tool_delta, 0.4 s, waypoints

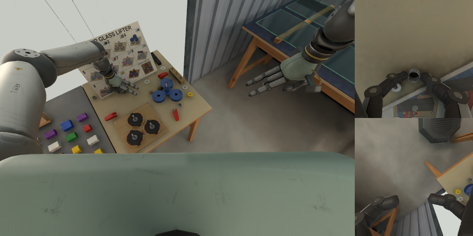R 356 396 297, 0 100 0, -100 0 -1, 45, tips 0 -32 129, 23 101 131, 0 31 130, -23 101 131. L -360 707 519, 5 100 0, -100 5 8, 21, tips 0 20 145, 23 -102 129, 0 -18 147, -23 -103 129. Base. Camera 727, 0 91 42, 100 0 0

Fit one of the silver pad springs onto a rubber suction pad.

R500500500500500500499t500500500i500503497m500500500r500503497 L500499498500500500483t500494498i500509508m500510496r500509508 B500500500
